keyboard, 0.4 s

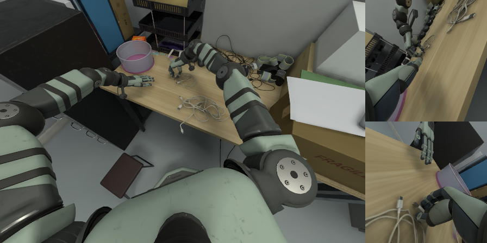R -43 516 595, -6 100 0, -98 -6 18, 19, tips 13 23 105, 18 55 105, 3 55 105, -11 56 102. L -223 509 468, 6 99 12, -72 13 -69, 25, tips 46 -87 62, 23 -120 81, 3 -129 86, -15 -121 82. Camera 1283, 0 88 47, 100 0 0

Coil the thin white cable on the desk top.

R> f1 x10 thumb 0 5 0 index 0 -5 0 middle 0 -5 0 ring 0 -6 0
